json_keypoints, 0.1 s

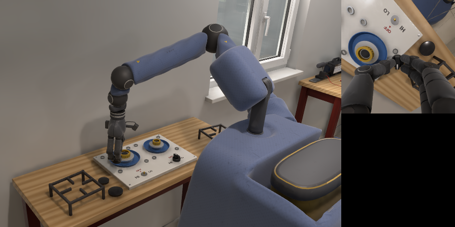R 677 21 92, 2 1 -100, -65 76 0, 11, tips 0 -18 176, 15 15 178, -15 17 178. Base. Camera -396 716 871, 67 -62 -41, -66 -75 6
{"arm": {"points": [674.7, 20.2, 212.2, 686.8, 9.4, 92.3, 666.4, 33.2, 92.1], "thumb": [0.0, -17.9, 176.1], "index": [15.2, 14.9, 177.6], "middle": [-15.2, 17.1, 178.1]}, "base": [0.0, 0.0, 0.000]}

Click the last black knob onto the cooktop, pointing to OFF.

{"arm": {"points": [647.9, -10.9, 211.2, 653.2, -18.9, 91.2, 644.8, -0.8, 91.3], "thumb": [0.0, -6.5, 171.7], "index": [15.2, 6.5, 174.3], "middle": [-15.2, 6.9, 174.5]}}
